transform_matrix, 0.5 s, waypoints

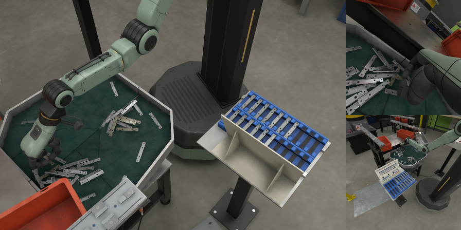R 769 276 28, 4 2 -100, 94 33 4, 0, tips 22 43 129, 25 65 129, 8 52 78, -13 49 71. Base. Camera 620 923 1010, -26 -52 -81, -89 45 -1
matrix: -0.326 0.945 0.035 0.769 0.945 0.326 0.016 0.276 0.004 0.039 -0.999 0.028; gripper: 0.000; thumb: 0.022 0.043 0.129; index: 0.025 0.065 0.129; middle: 0.008 0.052 0.078; ring: -0.013 0.049 0.071
base: 0.000 0.000 0.000

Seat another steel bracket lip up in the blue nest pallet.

matrix: -0.327 0.945 0.034 0.770 0.945 0.326 0.015 0.276 0.003 0.037 -0.999 0.045; thumb: 0.023 0.049 0.126; index: 0.025 0.062 0.128; middle: 0.008 0.054 0.076; ring: -0.014 0.052 0.068
